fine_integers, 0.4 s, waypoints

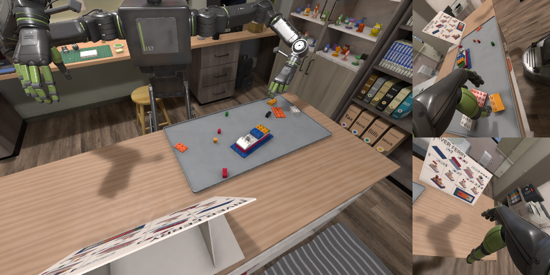R 484 -260 1116, 0 0 -100, 100 0 0, 96, tips 15 -12 123, 21 106 124, 4 106 125, -13 107 122, -28 104 102. L 252 541 876, 1 -1 -100, -61 79 -1, 58, tips 15 -10 124, 23 -83 126, 6 -83 125, -10 -40 66, -21 -40 59. Base. Camera 1009 51 1390, -69 13 -71, 17 99 1
48403,-26017,111635,-22211,-22205,19,9600,1496,-1202,12307,2111,10563,12424,395,10632,12533,-1254,10667,12163,-2814,10435,10223,25187,54066,87598,-10191,29658,-156,5778,1534,-1045,12398,2328,-8321,12551,610,-8325,12487,-996,-4019,6579,-2128,-3952,5888,0,0,0

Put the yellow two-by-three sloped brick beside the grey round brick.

48449,-26006,111606,-22203,-22195,37,9600,1492,-1201,12307,2112,10562,12425,393,10631,12533,-1256,10666,12164,-2815,10434,10224,23870,55130,85336,-8849,30150,-38,5808,1538,-981,12400,2344,-8304,12549,606,-8406,12488,-998,-4047,6559,-2100,-3954,5902,-4,-3,-1
